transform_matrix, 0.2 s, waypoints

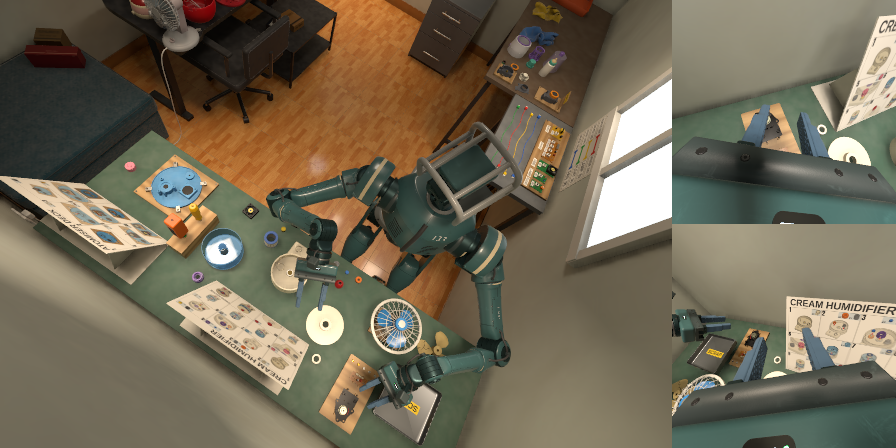R 510 -163 362, 79 38 -48, 44 -90 1, 50. L 608 133 218, 68 -38 -63, -51 -86 -2, 40. Base. Camera 684 -162 1273, -42 -7 -91, -53 83 18
right matrix: 0.426 0.436 0.793 0.510 0.220 -0.900 0.376 -0.163 0.877 0.014 -0.480 0.362; gripper: 0.050
left matrix: 0.532 -0.508 0.678 0.608 -0.334 -0.861 -0.383 0.133 0.778 -0.022 -0.628 0.218; gripper: 0.040
base: 0.000 0.000 0.000

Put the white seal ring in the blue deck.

right matrix: 0.510 0.299 0.807 0.536 0.173 -0.954 0.244 -0.144 0.843 0.015 -0.538 0.354
left matrix: 0.594 -0.493 0.635 0.634 -0.342 -0.870 -0.356 0.132 0.728 -0.006 -0.686 0.168
